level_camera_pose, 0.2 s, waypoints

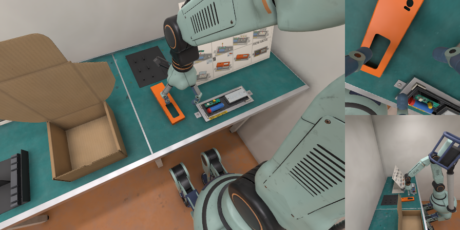R 31 478 326, 1 100 0, 88 -1 48, 91, tips 0 -54 146, 46 27 146, -46 27 146. Base. Head -25 63. Camera 547, 0 89 45, 100 0 0
R508619332501600500588499548091t500500500i500500500m500500500 B500500500 E500500

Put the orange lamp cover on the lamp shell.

R497625334500600500587500549092i499499500 E503497
